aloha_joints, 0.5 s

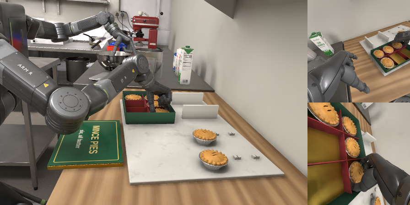R joints 53 25 -51 91 33 -72 0, 584 -108 40, 22 -26 -94, 75 66 0, 45, tips 16 5 124, 15 88 125, 6 44 68, -10 41 60, -21 40 55. L joints 66 69 -50 105 90 -65 32, 485 275 200, -7 -42 -91, -99 16 0, 72, tips 16 12 123, 16 -106 124, 6 -44 75, -10 -40 66, -22 -39 60. Torso joints 315. Base. Camera 333 -933 375, 24 91 -33, 97 -24 7
[1.155, 1.201, -0.872, 1.837, 1.569, -1.128, 0.554, 0.75, 0.016, 0.012, 0.123, 0.016, -0.106, 0.124, 0.006, -0.044, 0.075, -0.010, -0.040, 0.066, -0.022, -0.039, 0.060, 0.929, 0.431, -0.887, 1.590, 0.575, -1.258, 0.007, 0.47, 0.016, 0.005, 0.124, 0.015, 0.088, 0.125, 0.006, 0.044, 0.068, -0.010, 0.041, 0.060, -0.021, 0.040, 0.055, 0.315, 0.000, 0.000, 0.000]

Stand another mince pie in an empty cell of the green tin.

[1.154, 1.201, -0.872, 1.837, 1.569, -1.128, 0.554, 0.74, 0.015, 0.012, 0.123, 0.016, -0.106, 0.124, 0.006, -0.044, 0.075, -0.010, -0.040, 0.067, -0.021, -0.039, 0.060, 0.929, 0.432, -0.887, 1.590, 0.575, -1.259, 0.007, 0.56, 0.015, 0.000, 0.124, 0.015, 0.094, 0.125, 0.006, 0.043, 0.073, -0.010, 0.040, 0.066, -0.021, 0.039, 0.059, 0.315, 0.000, 0.000, 0.000]
